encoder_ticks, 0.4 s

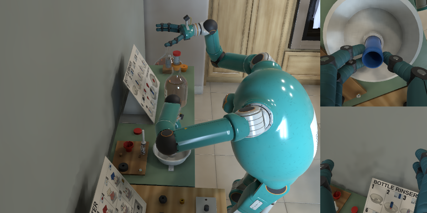R joints 67 49 2 130 52 -75 110, 522 -136 491, 83 55 -7, 55 -82 16, 126, tips 0 -75 146, 12 74 147, -12 74 147. L joints 86 57 -71 121 -97 87 -118, 392 131 77, 1 1 -100, -94 35 0, 22, tips 0 21 145, 12 -21 146, -12 -17 146. Torso joints 454. Base. Camera -11 1469 1269, 27 -77 -57, -95 -32 -1
2805,2600,2075,3524,2643,1195,3296,126,0,-75,146,12,74,147,-12,74,147,3024,2699,1238,3423,939,3036,703,22,0,21,145,12,-21,146,-12,-17,146,454,0,0,2048

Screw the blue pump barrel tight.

2805,2600,2075,3524,2643,1194,3297,126,0,-75,146,12,74,147,-12,74,147,3037,2706,1252,3425,964,3045,694,30,0,25,145,12,-25,146,-12,-21,146,454,0,0,2048
